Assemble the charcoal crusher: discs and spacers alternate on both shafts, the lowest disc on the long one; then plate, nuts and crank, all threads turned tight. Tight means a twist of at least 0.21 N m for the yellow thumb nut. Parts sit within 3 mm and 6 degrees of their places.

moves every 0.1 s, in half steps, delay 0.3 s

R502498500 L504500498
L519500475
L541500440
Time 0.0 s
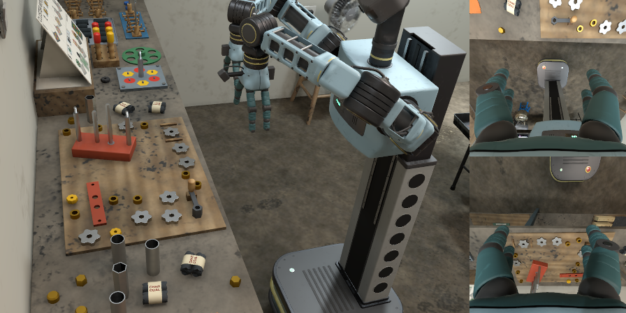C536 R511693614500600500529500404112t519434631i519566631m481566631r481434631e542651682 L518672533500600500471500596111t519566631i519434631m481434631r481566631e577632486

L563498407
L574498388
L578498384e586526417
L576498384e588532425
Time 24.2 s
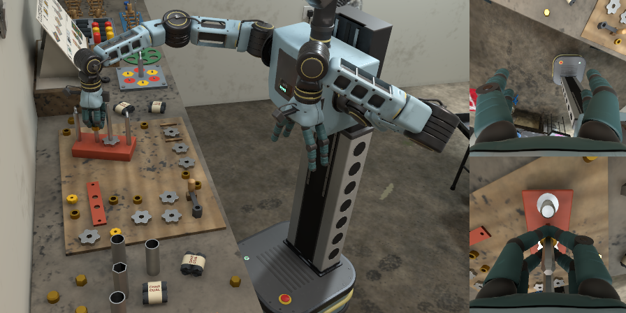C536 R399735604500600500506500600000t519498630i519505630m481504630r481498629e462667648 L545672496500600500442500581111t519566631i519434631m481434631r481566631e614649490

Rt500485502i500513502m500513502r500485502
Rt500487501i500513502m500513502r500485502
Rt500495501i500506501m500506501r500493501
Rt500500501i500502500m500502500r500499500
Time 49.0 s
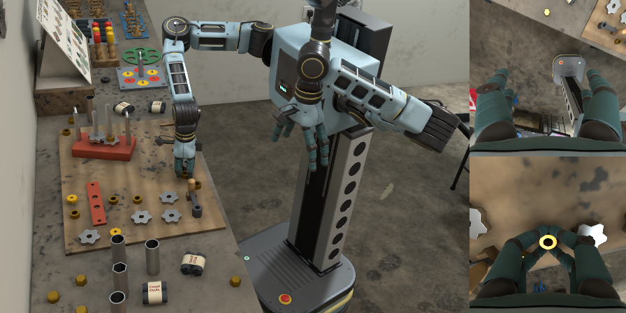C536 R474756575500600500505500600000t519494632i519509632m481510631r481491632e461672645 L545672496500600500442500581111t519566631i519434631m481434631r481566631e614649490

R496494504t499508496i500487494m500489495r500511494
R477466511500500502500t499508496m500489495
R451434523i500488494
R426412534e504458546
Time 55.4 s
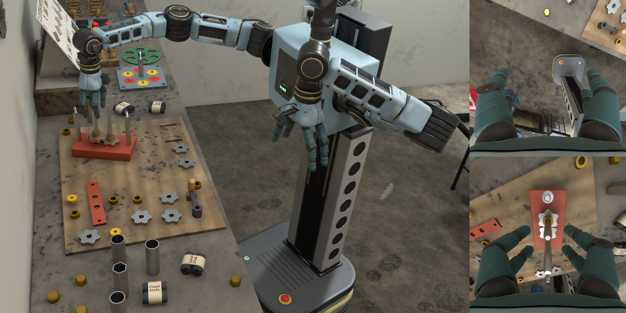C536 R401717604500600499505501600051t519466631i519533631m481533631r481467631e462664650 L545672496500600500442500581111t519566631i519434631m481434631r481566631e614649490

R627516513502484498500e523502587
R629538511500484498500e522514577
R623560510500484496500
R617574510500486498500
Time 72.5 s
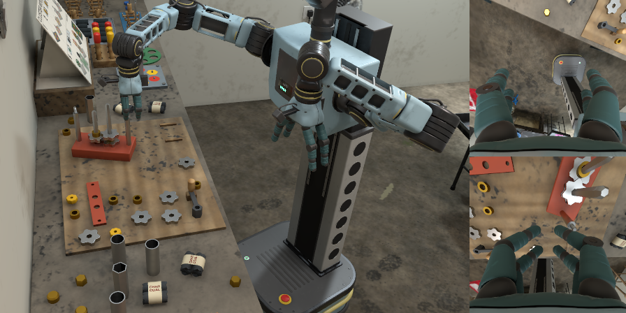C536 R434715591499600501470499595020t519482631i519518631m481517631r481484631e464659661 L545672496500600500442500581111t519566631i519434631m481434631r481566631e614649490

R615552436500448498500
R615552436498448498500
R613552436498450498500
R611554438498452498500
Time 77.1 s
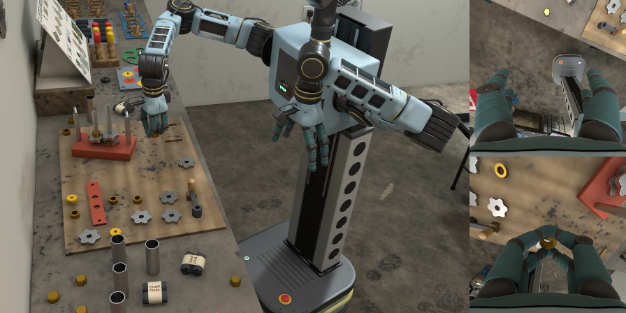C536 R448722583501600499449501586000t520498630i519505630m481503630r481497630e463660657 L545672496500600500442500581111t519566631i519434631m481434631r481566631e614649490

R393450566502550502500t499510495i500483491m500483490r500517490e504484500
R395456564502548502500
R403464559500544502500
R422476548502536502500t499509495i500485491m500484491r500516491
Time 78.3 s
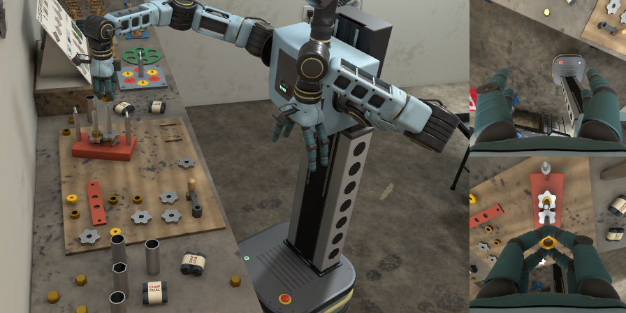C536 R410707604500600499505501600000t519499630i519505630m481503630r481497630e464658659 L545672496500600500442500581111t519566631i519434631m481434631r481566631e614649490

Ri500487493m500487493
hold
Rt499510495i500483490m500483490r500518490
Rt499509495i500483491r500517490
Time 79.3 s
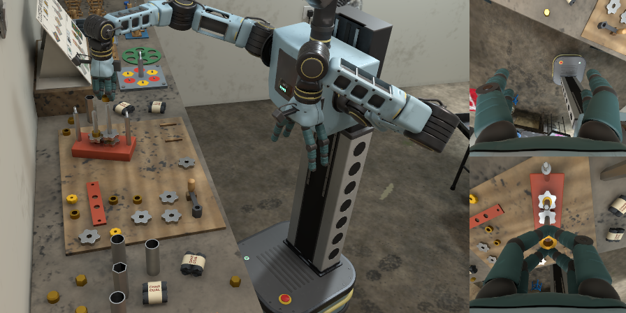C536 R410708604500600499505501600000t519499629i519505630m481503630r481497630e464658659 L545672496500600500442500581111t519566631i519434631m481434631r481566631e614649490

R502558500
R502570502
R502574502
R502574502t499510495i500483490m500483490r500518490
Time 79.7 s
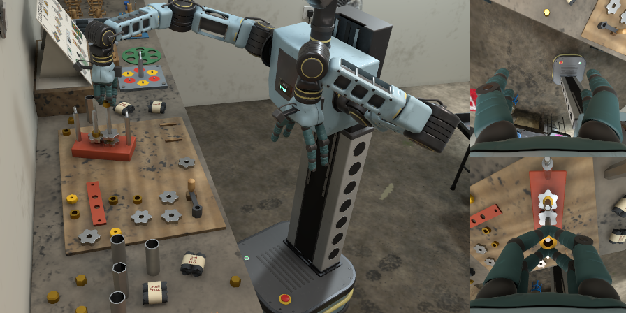C536 R411713603500600500505500600000t519499629i519505630m481503630r481497631e464660659 L545672496500600500442500581111t519566631i519434631m481434631r481566631e614649490

R502570502t499509495
R502552502
R502532500i500483491m500484491r500517490
Rt500503497i500489494m500490494r500511493
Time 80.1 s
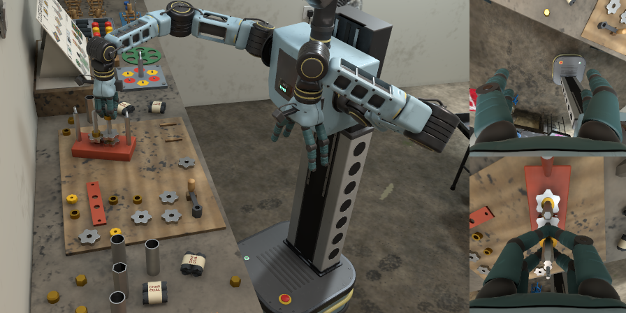C536 R411725603500600500505500600000t519499629i519505630m481503630r481497630e463664659 L545672496500600500442500581111t519566631i519434631m481434631r481566631e614649490

Rt500493501i500501499m500503499r500498499
Rt499486502i500510501m500512501r500489501
R502498502t499485502i500513501m500514501r500487501
Rt499487501i500513502m500514502r500486501
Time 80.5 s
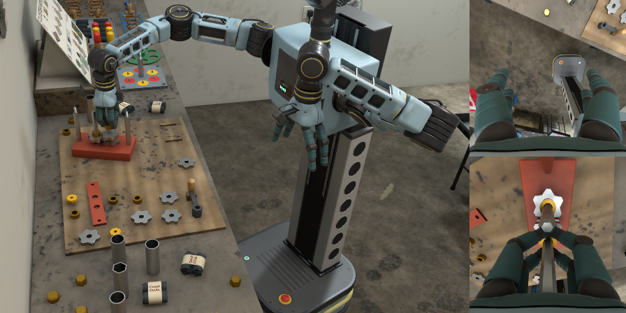C536 R410733603500600500505500600000t519499629i519505630m481503630r481496630e463667659 L545672496500600500442500581111t519566631i519434631m481434631r481566631e614649490

Rt500496501i500506501m500507501r500493501
Ri500501500m500502500r500498500
Rt500502500i500499500r500501500
Rm500499500
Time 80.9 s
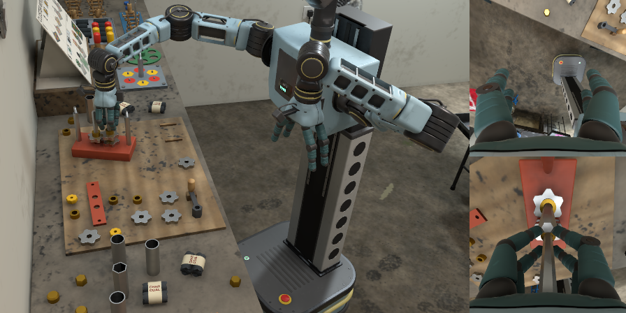C536 R411733603500600499505501600015t518484631i519515631m481515631r481486631e463667659 L545672496500600500442500581111t519566631i519434631m481434631r481566631e614649490

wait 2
R502452500t500488500i500512500m500512500r500488500
R504408500502500500500t500482500i500518500m500518500r500482500e504460494
R512376497502502500500
R528380495502506500500t500491500
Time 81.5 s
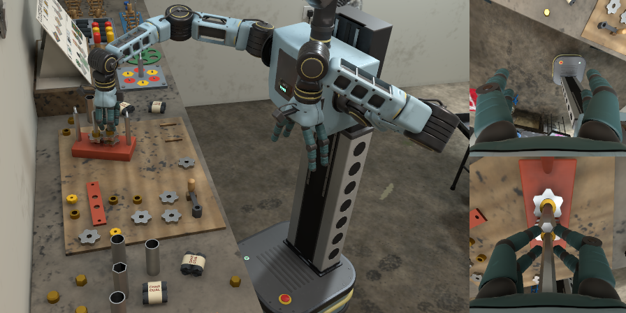C536 R411733603500600500505500600017t518484631i519516631m481516631r481484631e463667659 L545672496500600500442500581111t519566631i519434631m481434631r481566631e614649490

R556416489500512500500
R585456483500518500500i500502500
R607502478500524500500
R619532476500526498500
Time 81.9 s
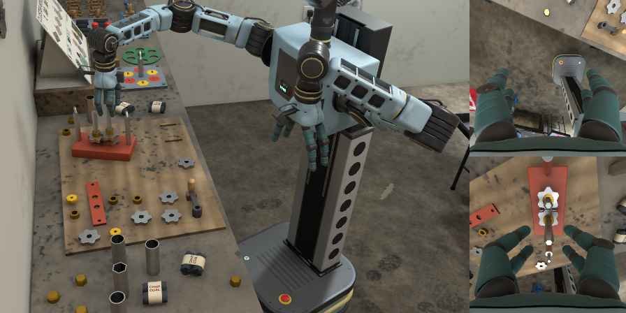C536 R413714603500600500507500600051t518466631i519533631m481533631r481467631e464660660 L545672496500600500442500581111t519566631i519434631m481434631r481566631e614649490

R621558476500528498500
R619574476500526498500
R617582476500526498500
R617586476500526498500
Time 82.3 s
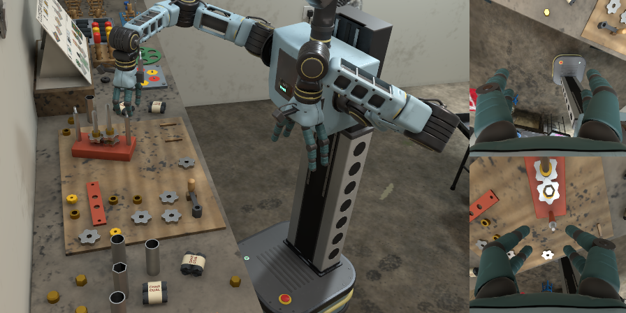C536 R430714599499600500520500598053t518466631i519534631m481534631r481466631e466658667 L545672496500600500442500581111t519566631i519434631m481434631r481566631e614649490

R615588476498526498500e493518488
R613588478498524498500e491516478
R611586478498524498500e491514472
R605578480500522498500
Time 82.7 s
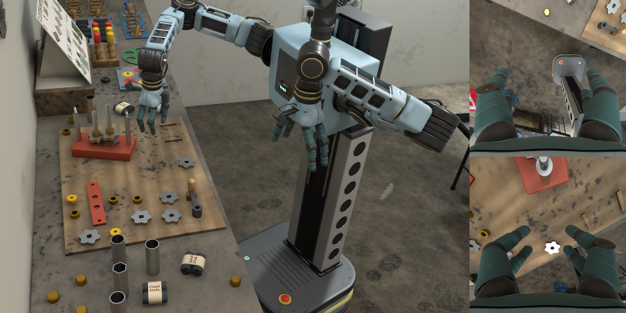C536 R449727595499600501535500594053t518466631i519534631m481534631r481466631e466661669 L545672496500600500442500581111t519566631i519434631m481434631r481566631e614649490

R583564484500518498500
R559544489498512498500
R534524494
R516510499498504498500
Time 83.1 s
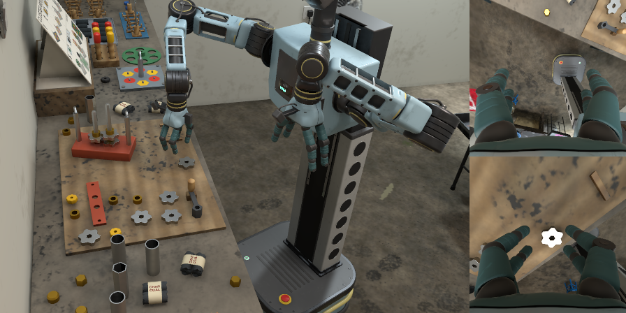C536 R467741591499600501548500588053t518466631i519534631m481534631r481466631e464664665 L545672496500600500442500581111t519566631i519434631m481434631r481566631e614649490

R506502502
hold
hold
hold
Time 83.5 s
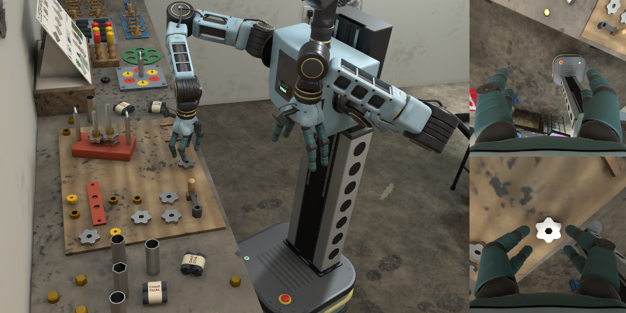C536 R473746590500600500552500586053t518466631i519534631m481534631r481466631e463666662 L545672496500600500442500581111t519566631i519434631m481434631r481566631e614649490

hold
R502524502
R504546502500498500500
R504558504
R502550504t500505500i500495500m500495500r500505500
R502534502
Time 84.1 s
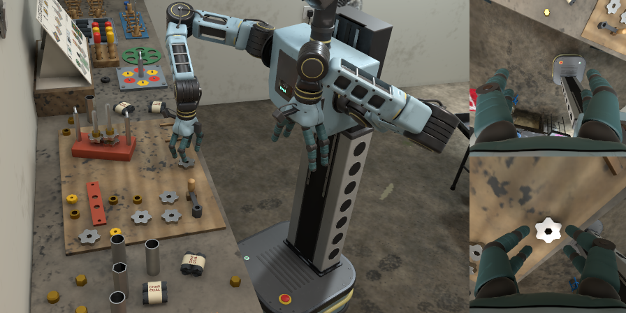C536 R473748590500600500552500586053t518466631i519534631m481534631r481466631e463666662 L545672496500600500442500581111t519566631i519434631m481434631r481566631e614649490

R502518502t500505500i500495500m500495500r500505500
Rt500505500i500495500m500499500r500501500
R500502502t500503499i500496499m500496499r500504499
Rt500509498i500487497m500486497r500514497
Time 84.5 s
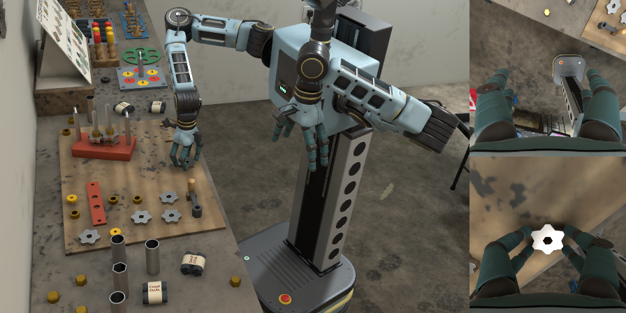C536 R474756590500600500551499586046t518469631i519531631m481531631r481469631e462670660 L545672496500600500442500581111t519566631i519434631m481434631r481566631e614649490

Rt500514496i500478494m500477494r500522494
Rt500516496i500476493m500475493r500524493
Rt500515496m500476493
hold
R498494502
R480464505500496502500
R456430510498492502500
R433406516498486502500
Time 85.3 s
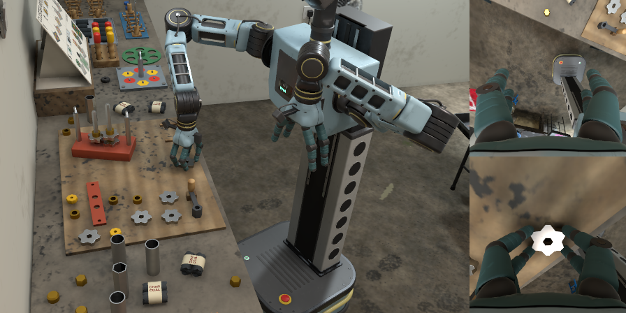C536 R473756590500600500551500586041t519472631i519529631m481529631r481471631e462670660 L545672496500600500442500581111t519566631i519434631m481434631r481566631e614649490

R417400518500484500500e512466535
R407400521500482500500e511468527
R403402519500482500500e509472518
R403404521500482500500e509476514
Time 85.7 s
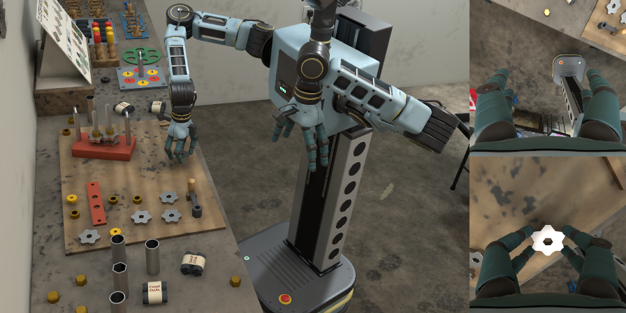C536 R467747592499600500548501588041t519472631i519529631m481529631r481471631e464667664 L545672496500600500442500581111t519566631i519434631m481434631r481566631e614649490

R405404521500482500500
R403406521500482502500
R401410521500482502500
R397418521502480502500
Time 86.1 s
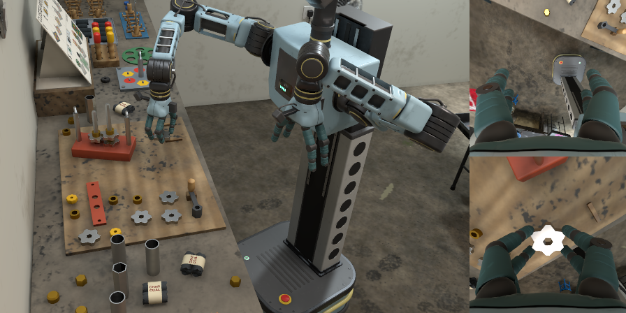C536 R451731595500600499538500592041t519472631i519529631m481529631r481471631e465662669 L545672496500600500442500581111t519566631i519434631m481434631r481566631e614649490

R391428524502480502500
R383442524500478502500
R377456525500478502500
R377474525500476502500
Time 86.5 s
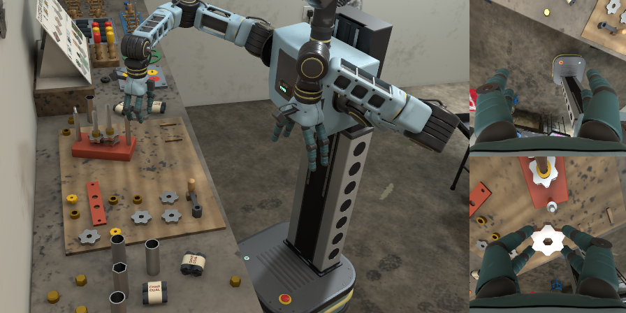C536 R434716598500600499528501596040t519472631i519529631m481529631r481471631e466659668 L545672496500600500442500581111t519566631i519434631m481434631r481566631e614649490

R381488524502478502500
R405496521500482504500
R433500516500488504500
R464500508500492504500
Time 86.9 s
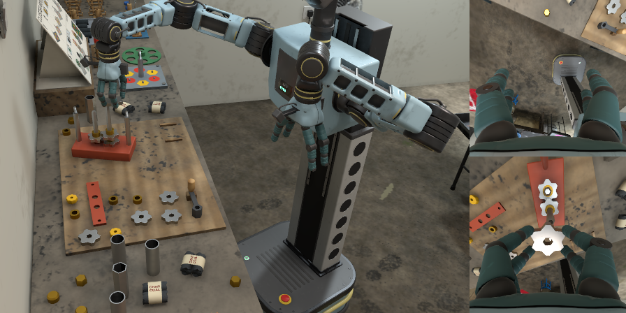C536 R414707602501600499515501599040t519472631i519529631m481529631r481471631e464658659 L545672496500600500442500581111t519566631i519434631m481434631r481566631e614649490

R484500505
hold
hold
hold
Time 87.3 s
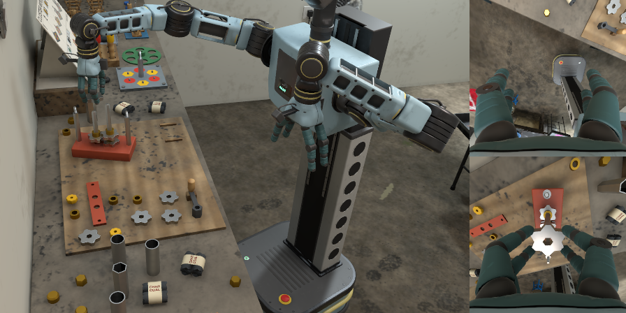C536 R400707604501600499506501600040t519472631i519529631m481529631r481471631e463659648 L545672496500600500442500581111t519566631i519434631m481434631r481566631e614649490

hold
hold
hold
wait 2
R504498502
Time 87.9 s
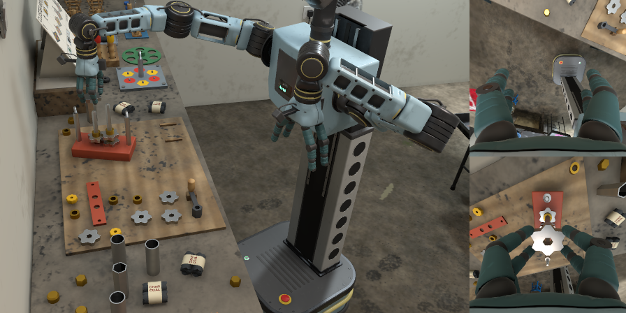C536 R399707604500600499505501600040t519472631i519529631m481529631r481471631e463659647 L545672496500600500442500581111t519566631i519434631m481434631r481566631e614649490

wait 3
R504520500
R504542498500498500500
R504554500
R504546500
R504538502
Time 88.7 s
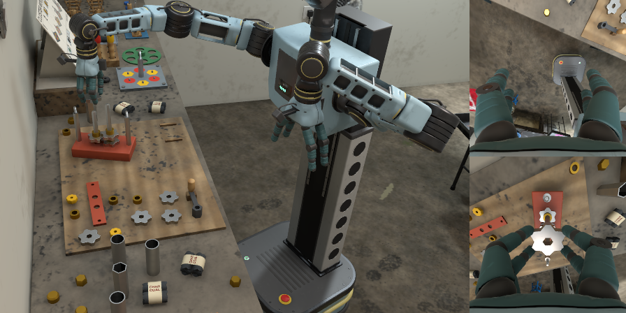C536 R399708604500600499505501600040t519472631i519529631m481529631r481471631e463659648 L545672496500600500442500581111t519566631i519434631m481434631r481566631e614649490

R504534502
R504540502
R502548502
R502554502
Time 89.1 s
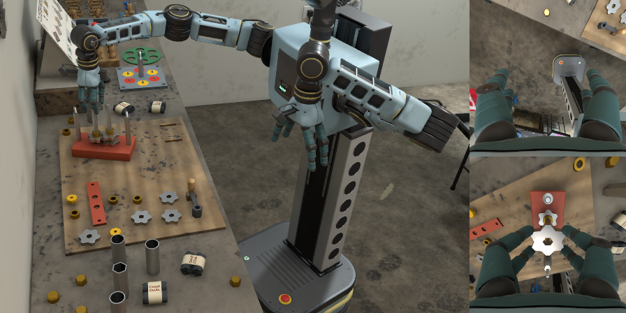C536 R399717604500600500504500600040t519472631i519529631m481529631r481471631e462663649 L545672496500600500442500581111t519566631i519434631m481434631r481566631e614649490

R502558502
R504558502e498520494
R504554502e498518492
R504540502
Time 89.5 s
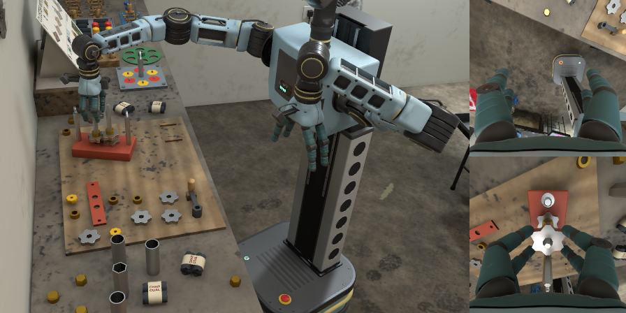C536 R399725604500600500504500600040t519472631i519529631m481529631r481471631e462666649 L545672496500600500442500581111t519566631i519434631m481434631r481566631e614649490

R502526502t500511497i501482495m501482495r501517495
Rt500504499i500494499m500494499r500506499
Rt500499500i500501500m500501500r500499500
Rt500497500i500503500m500503500r500497500
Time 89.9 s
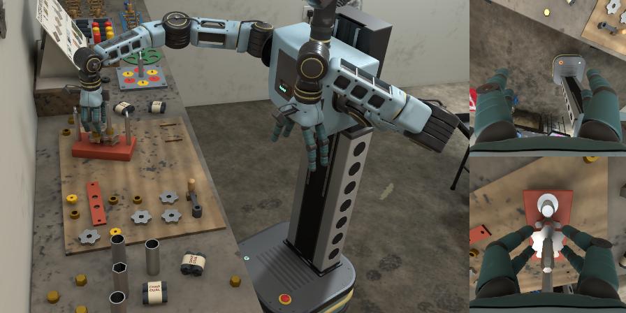C536 R399734604500600500504500600041t519472631i519529631m481529631r481471631e461669649 L545672496500600500442500581111t519566631i519434631m481434631r481566631e614649490

Rt500495500i500505500m500505500r500495500
Rt500494500i500505500m500505500r500495500
Rt500496500m500503500
Ri500502500r500498500
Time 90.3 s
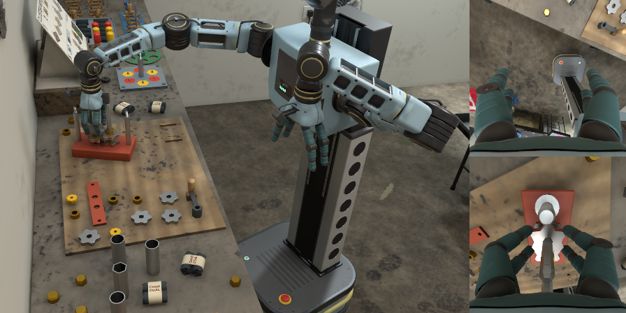C536 R399736604500600500504500600045t519470631i519531631m481531631r481469631e461670649 L545672496500600500442500581111t519566631i519434631m481434631r481566631e614649490

hold
hold
R504454500
R504410500502500500500
R504374500
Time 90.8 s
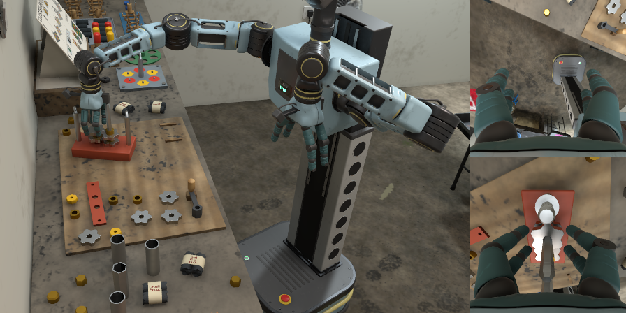C536 R399736604500600500504500600054t519465631i519535631m481535631r481465631e461670649 L545672496500600500442500581111t519566631i519434631m481434631r481566631e614649490

R504370502
R502384502
R502408502500500500500
R502444502
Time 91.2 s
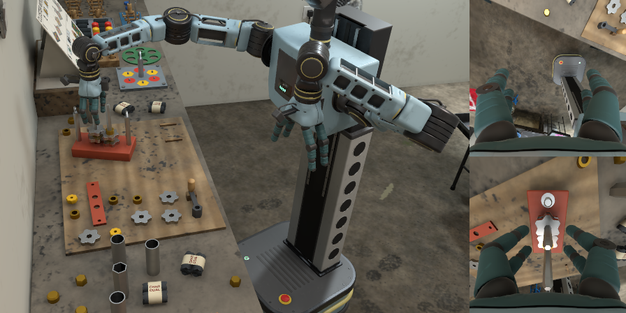C536 R399722604500600500504500600054t519465631i519535631m481535631r481465631e462665649 L545672496500600500442500581111t519566631i519434631m481434631r481566631e614649490

hold
hold
hold
hold
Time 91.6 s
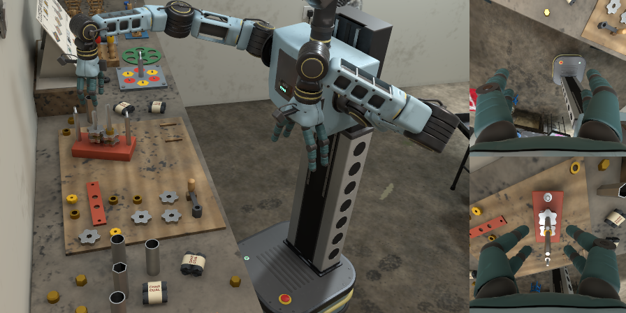C536 R399707604500600500504500600054t519465631i519535631m481535631r481465631e463659647 L545672496500600500442500581111t519566631i519434631m481434631r481566631e614649490

R502498502
R502498506 B500500501
R503498512500502500500 B501501503
R505498520 B501501505
R505498526500504500500 B502501507
R506498532500504500500 B502501509
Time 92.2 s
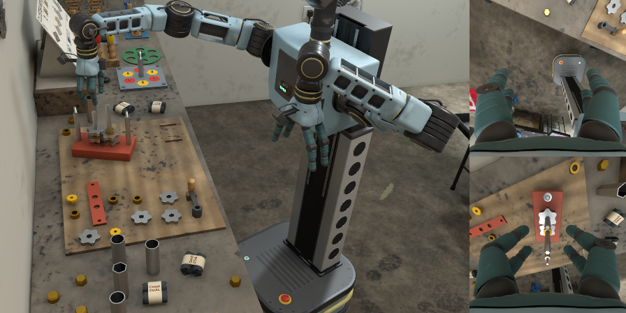C536 R399707604500600500504500600054t519465631i519535631m481535631r481465631e463659647 L545672496500600500442500581111t519566631i519434631m481434631r481566631e614649490

R506498538500506500500 B503501511
R506500544500506500500 B503501512
R507500548500506500500 B504502513
R507500554500506500500 B504502515
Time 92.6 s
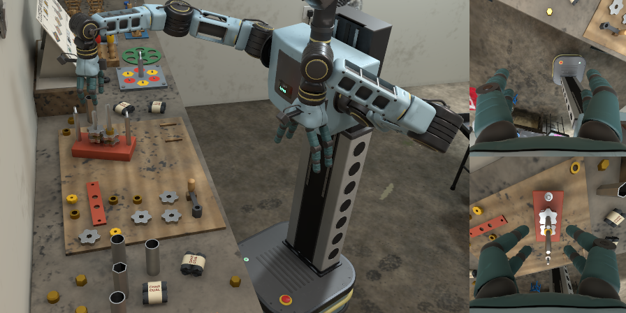C536 R399707604500600500504500600054t519465631i519535631m481535631r481465631e462659648 L547672494500600500440500580111t519566631i519434631m481434631r481566631e616649490

R507498558500508500500 B504502517
R509498564500508500500 B504502518
R510498570500510500500 B505503519
R510498574500510500500 B505503520
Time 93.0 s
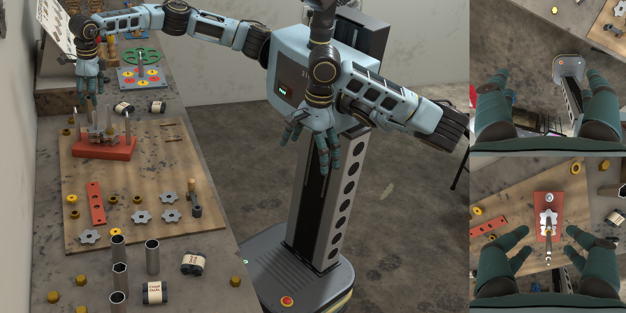C536 R399707603500600500504500600054t519465631i519535631m481535631r481465631e460659650 L551672491500600500437500577111t519566631i519434631m481434631r481566631e620649490

R508498576500510500500 B505503521
R508500580502510500500 B505503522
R511498586500512500500e517502561 B506503523
R511498588500512500500e519506563 B506503524
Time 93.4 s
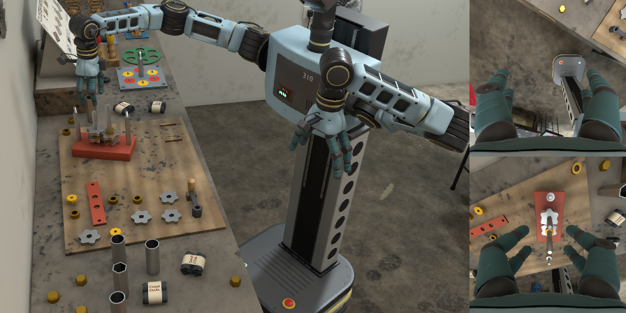C536 R399707603499600500504500600054t519465631i519535631m481535631r481465631e458660652 L557672488500600500433500574111t519566631i519434631m481434631r481566631e625649490

R511498590500512498500 B506503525
R511500590502512498500 B506503526
R511500592502512500500 B507503526
R511500594500512500500 B507503526
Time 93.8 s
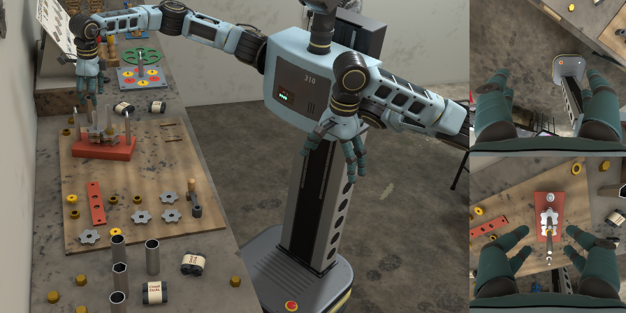C536 R399707603499600500504500600054t519465631i519535631m481535631r481465631e457661653 L564672485500600500428500569111t519566631i519434631m481434631r481566631e632649491

R511500594500512500500 B507503526
R513498593500512500500 B506504526
R513498593502512500500 B506504526
R513498593502512500500 B506503525
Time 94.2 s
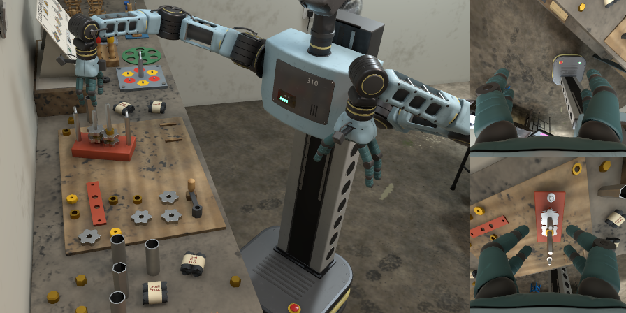C536 R399707602499600500504500600054t519465631i519535631m481535631r481465631e456665653 L571672481500600500423500564111t519566631i519434631m481434631r481566631e639649493

R511498592502512498500 B507503525
R509500590500512498500 B507503525
R509500588500512500500 B506503525
R511498586502512500500 B506503524
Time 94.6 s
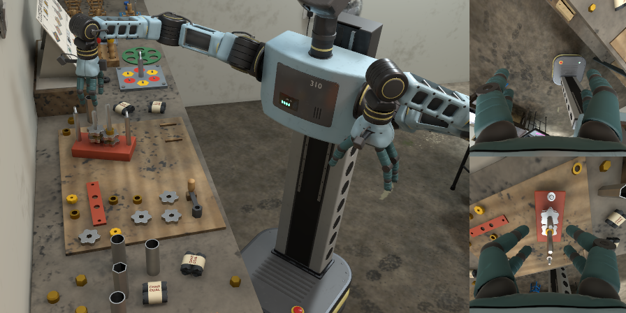C536 R400707603499600500503500600054t519465631i519535631m481535631r481465631e456670651 L580672478500600500418500558111t519566631i519434631m481434631r481566631e647649495

R510498584502512500500e526534533 B505503522
R510498580502512500500 B505503521
R510500576500510500500 B505503521
R508498572500508500500 B505503520
